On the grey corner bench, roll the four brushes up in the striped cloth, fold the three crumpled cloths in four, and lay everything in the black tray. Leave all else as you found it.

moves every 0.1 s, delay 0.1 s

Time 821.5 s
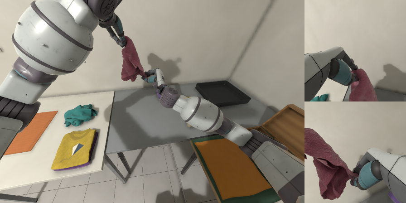C542 R485582399423530556541456580001t522544654i530564655m505567655e614611297 L461531393526585547564521426000t521448653i532432656m506446651e383561303 E490542

Rt501509498i499493498m501498499
Rt502522492i499483493m501495496
Rt504535485i498476489m501492494
Rt504538483i498473488m501490495
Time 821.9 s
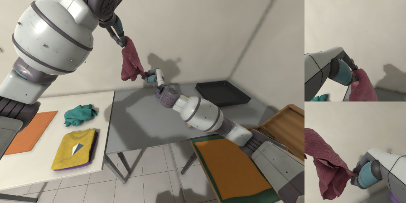C542 R485582399423530556541456580000t521546654i530564655m506562654e614611297 L461531393526585547564521426000t521448653i532432656m506446651e383561303 E490542

hold
hold
hold
hold
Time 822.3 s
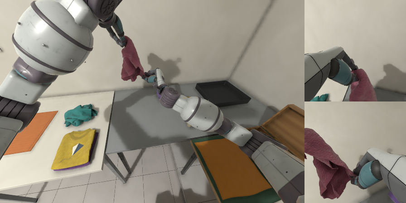C542 R485582399423530556541456580000t521547654i529562655m507561653e614611297 L461531393526585547564521426000t521448653i532432656m506446651e383561303 E490542

hold
hold
hold
hold
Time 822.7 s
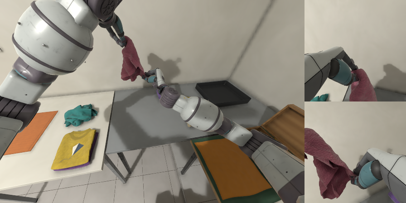C542 R485582399423530556541456580000t521547654i529562655m507561653e614611297 L461531393526585547564521426000t521448653i532432656m506446651e383561303 E490542

hold
hold
hold
hold
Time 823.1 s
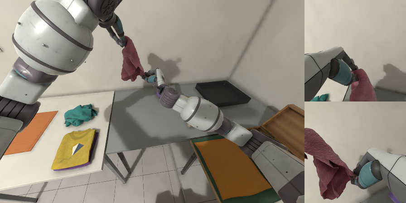C542 R485582399423530556541456580000t521547654i529562655m507561653e614611297 L461531393526585547564521426000t521448653i532432656m506446651e383561303 E490542

R500500500500500499500
R501499500500498497500 L499501500500501500500
R503497501501496494500 L498501500500502500500
R506494501502494491500 L497502499500503500500
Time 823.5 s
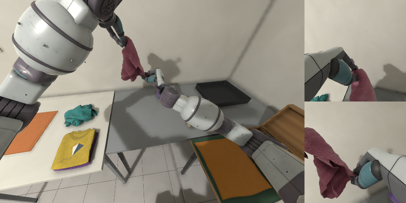C542 R485582399423531556540455580000t521547654i529562655m507561653e615610298 L461531393526585546563521426000t521448653i532432656m506446651e383561303 E490542

R507492501502492488500 L497504499500504500500
R507490500502491487500 L497505499499504500500
R507489500502490486500 L497505499499504500500
R508489500502490486500 L497506499500504500500
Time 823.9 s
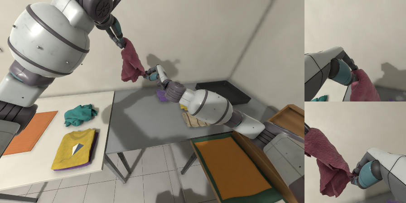C542 R488579399423541549524447582000t521547654i529562655m507561653e623598300 L460533393528585544559521422000t521448653i532432656m506446651e381563301 E490542

R508488500502490486500 L496507499500504500500e491503493
R507487500502490487500 L496507499500504500500
R507486500502491487500e517449506 L496507499500504501500
R508487500502491486500e515448505 L497508499499505501500
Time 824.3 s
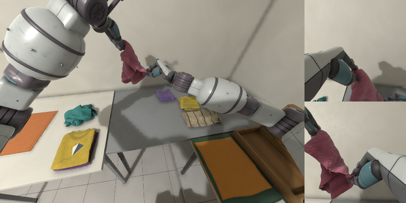C542 R491575399427555540501442581000t521547654i529562655m507561653e631580303 L458536392530585542555521419000t521448653i532432656m506447651e377564298 E490542

R509486500502490486500 L497508498499505500500
R508486500502490486500 L497508498500504500500
R507484499502491487500 L497508498500504500500
R507484499499494488500 L497509499499505500500
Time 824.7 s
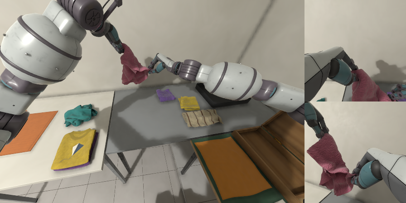C542 R495570398434567533479441578000t521548654i529562655m507561653e637559305 L457539391532586540549521415000t521448653i532432656m506447651e375567296 E490542

R508485500495498490500 L497509499499505501500
R508484500491503492500 L497510498499506501500
R508483499488506493500e496468504 L498511497499507501500
R507482498486507493500e494469505 L498512497498506501500
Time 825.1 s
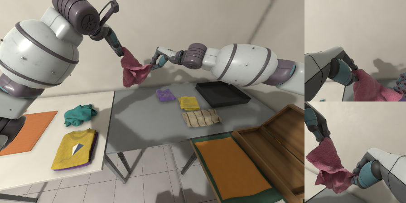C542 R499564398443578527469449580000t521548654i529563655m507561653e638543306 L456543391534587536542520412000t521448653i532432656m506447651e372569293 E490542

R507481498486508493500e492472506 L497511497498506501500
R508480499487508494500e491474506 L497513496499507501500
R508481499487508494500e491477506 L498515496499507501500
R507480499489507494500 L498512496499506500500
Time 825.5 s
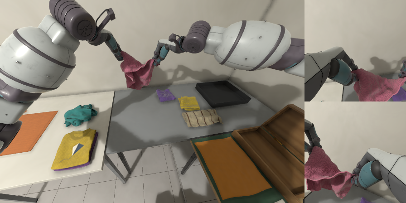C542 R502557397453587516475469592000t521548654i529563655m507561653e635531308 L455549389536588531533519407000t521448653i532432656m506447651e369572289 E490542

R506483498490506495500 L499510497499505500500
R505488499492505496500 L499508497499503501500
R504491500495503497500 L500505498499502501500
R502495500 L500503499
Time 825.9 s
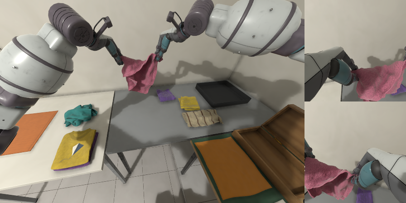C542 R506550396460592507482485597000t521548654i529563655m507561653e631523310 L455553387537589527526518405000t521448653i532432656m506447651e367575286 E490542

R500499500499501500500
hold
R500500500
hold
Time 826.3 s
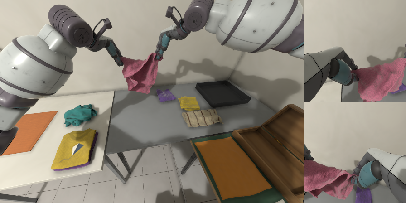C542 R506549396461592506483487598000t521548654i529563655m507561653e631523310 L455554387537589526526517405000t521448653i532432656m506447651e367575286 E490542

hold
hold
hold
hold
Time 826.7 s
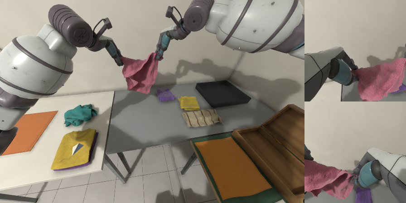C542 R506549396461592506483487598000t521548654i529563655m507561653e631523310 L455554387537589526526517405000t521448653i532432656m506447651e367575286 E490542

hold
hold
hold
hold
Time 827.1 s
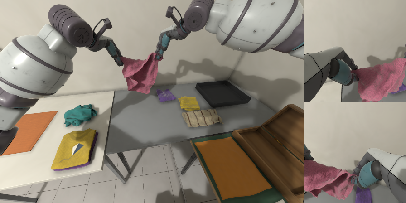C542 R506549396461592506483487598000t521548654i529563655m507561653e631523310 L455554387537589526526517405000t521448653i532432656m506447651e367575286 E490542

hold
hold
Lt504468485i497526489m501502498
Lt502485493i498511495m499490502
Lt501511500i499492498m499479504
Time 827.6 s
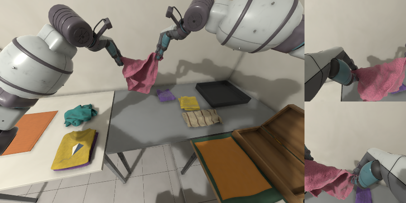C542 R506549396461592506483487598000t521548654i529563655m507561653e631523310 L455554387537589526526517405000t520448653i530432656m507446651e367575286 E490542

Lt502518500i499482500m499466507
Lt501525501i499481499m499473504
Lt500516500i500488499m500488499
Lt499507500i500497499
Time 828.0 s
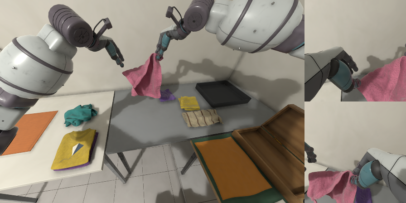C542 R506549396461592506483487598000t521548654i529563655m507561653e631523310 L455554387537589526526517405034t522468653i530414655m505414656e367575286 E490542

Lt500501500i500501500m501500499
Lt500499500
hold
hold
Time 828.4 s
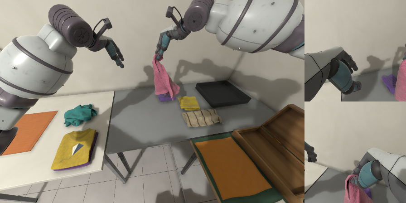C542 R506549396461592506483487598000t521548654i529563655m507561653e631523310 L455554387537589526526517405037t521471653i530413655m506413654e367575286 E490542

hold
hold
hold
hold
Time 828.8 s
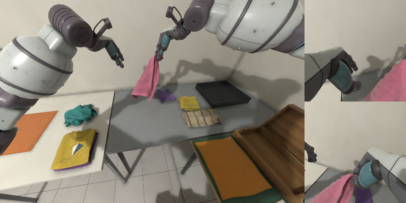C542 R506549396461592506483487598000t521548654i529563655m507561653e631523310 L455554387537589526526517405036t521470653i530414655m506413654e367575286 E490542

R498497500 L493501498500501499500
R496494500500500499500 L486503496501502498500
R493490499 L481507494501502496500
R492489498 L482511493501503495500
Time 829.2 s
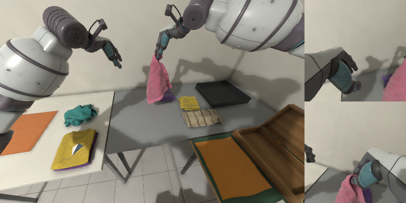C542 R504547396461592506483487598000t521548654i529563655m507561653e630522311 L450555385540588526524517404036t521470653i530414655m506413654e363577281 E490542

R493489498 L489513494501503494500
R495491499 L496516496501503493500e491514481
R496492500 L501519498500503492500
R496493500 L502522498500503492500
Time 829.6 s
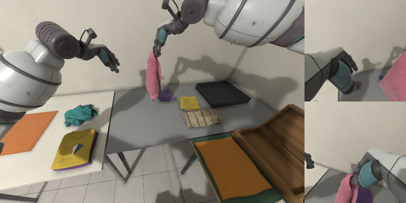C542 R502543396461592506483487598000t521548654i529563655m507561653e628521312 L448560384548584525522517404036t521470653i530414655m506413654e360582275 E490542

R496493500 L503526497501503492500
R496493499 L503528498501503492500
R497494499 L506531498501503492500
R497496499 L509532499501503492500
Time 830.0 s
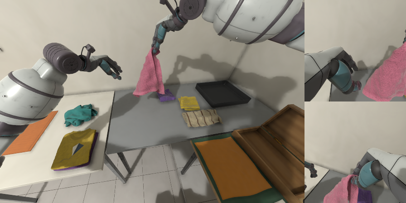C542 R501540395461592506483487598000t521548654i529563655m507561653e627519313 L450571383559577523519515403036t521470653i530414655m506413654e359591268 E490542

R498497500 L510531499501503493500
L510528500500502494500
L508522500500501496500e503512492
L507516500500501497500
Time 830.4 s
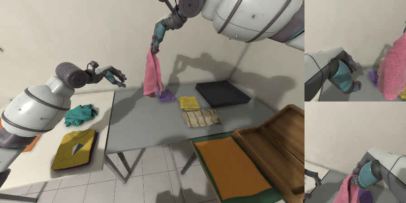C542 R500539395461592506483487598000t521548654i529563655m507561653e626519314 L454584382567571522517514402036t521470653i530414655m506413654e361600262 E490542

L504508500
hold
hold
hold
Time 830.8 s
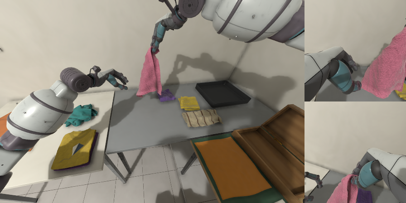C542 R500539395461592506483487598000t521548654i529563655m507561653e626519314 L456587382568570521517514402036t521470653i530414655m506413654e361603260 E490542

hold
hold
hold
hold
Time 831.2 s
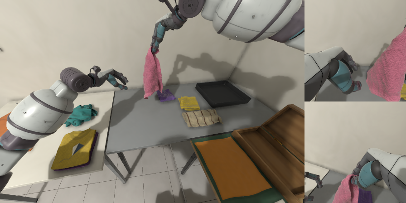C542 R500539395461592506483487598000t521548654i529563655m507561653e626519314 L455587382568570521517514402036t521470653i530414655m506413654e361603260 E490542

hold
hold
hold
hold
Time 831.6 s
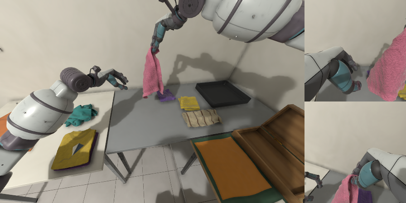C542 R500539395461592506483487598000t521548654i529563655m507561653e626519314 L455587382568570521517514402036t521470653i530414655m506413654e361603260 E490542

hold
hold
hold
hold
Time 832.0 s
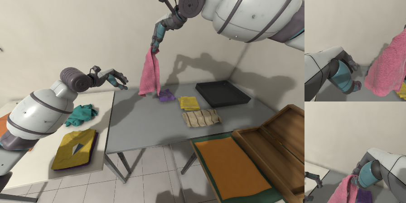C542 R500539395461592506483487598000t521548654i529563655m507561653e626519314 L455587382568570521517514402036t521470653i530414655m506413654e361603260 E490542

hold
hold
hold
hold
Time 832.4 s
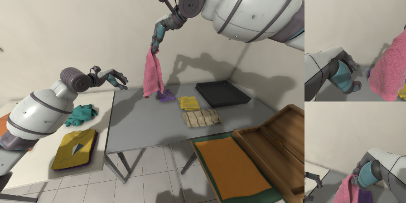C542 R500539395461592506483487598000t521548654i529563655m507561653e626519314 L455587382568570521517514402036t521470653i530414655m506413654e361603260 E490542

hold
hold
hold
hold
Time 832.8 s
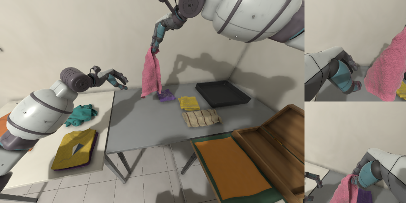C542 R500539395461592506483487598000t521548654i529563655m507561653e626519314 L455587382568570521517514402036t521470653i530414655m506413654e361603260 E490542

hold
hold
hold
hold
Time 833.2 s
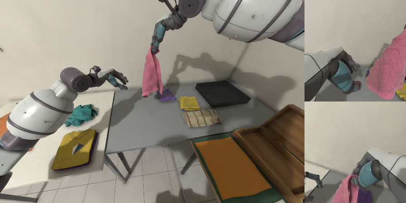C542 R500539395461592506483487598000t521548654i529563655m507561653e626519314 L455587382568570521517514402036t521470653i530414655m506413654e361603260 E490542

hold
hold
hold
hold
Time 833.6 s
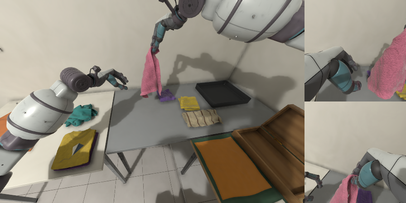C542 R500539395461592506483487598000t521548654i529563655m507561653e626519314 L455587382568570521517514402036t521470653i530414655m506413654e361603260 E490542

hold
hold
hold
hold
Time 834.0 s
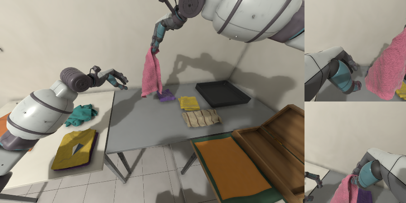C542 R500539395461592506483487598000t521548654i529563655m507561653e626519314 L455587382568570521517514402036t521470653i530414655m506413654e361603260 E490542

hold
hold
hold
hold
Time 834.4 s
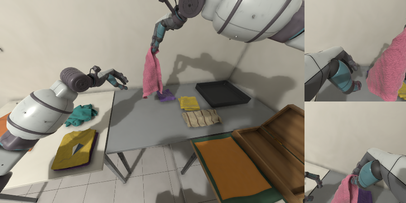C542 R500539395461592506483487598000t521548654i529563655m507561653e626519314 L455587382568570521517514402036t521470653i530414655m506413654e361603260 E490542

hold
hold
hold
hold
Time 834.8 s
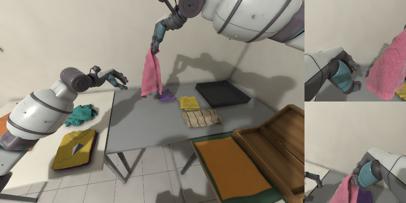C542 R500539395461592506483487598000t521548654i529563655m507561653e626519314 L455587382568570521517514402036t521470653i530414655m506413654e361603260 E490542

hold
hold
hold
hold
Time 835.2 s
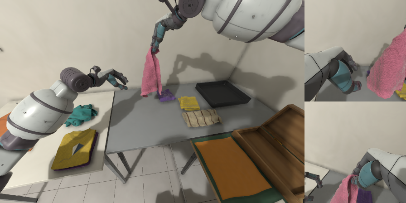C542 R500539395461592506483487598000t521548654i529563655m507561653e626519314 L455587382568570521517514402036t521470653i530414655m506413654e361603260 E490542

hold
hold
R500499500501500497500
R499498500501501493500
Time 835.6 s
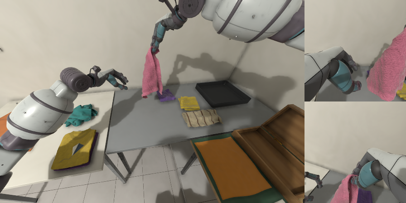C542 R500539395462592506483487598000t521548654i529563655m507561653e626519314 L455587382568570521517514402036t521470653i530414655m506413654e361603260 E490542

R498497499501502489500e486483506
R498497499501502487500 L499501500
R498497500501502485500
R499497500501503485500
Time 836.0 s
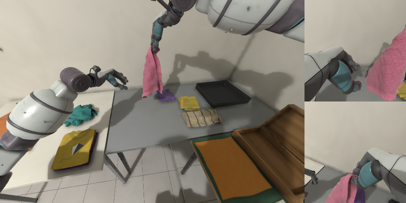C542 R500538395477597508483488598000t521548653i529563655m507561653e621513316 L456586382568570521517514402036t521470653i530414655m506413654e361603260 E490542

R499498500501503485500
R499499500501502485500e478480507 L500500500
R498498500501502484500
R498498500501503484500
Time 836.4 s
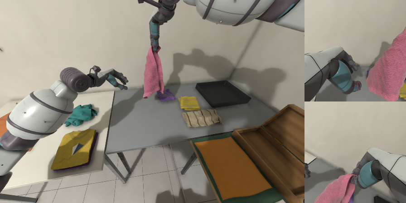C542 R501538395499599510484490598000t521548653i529563655m507561653e613506319 L455586382568570521517514402036t521470653i530414655m506413654e361603260 E490542

R498498500501503485500
R498499500501502485500
R499499500501502485500e475481504
R499499500501503484500
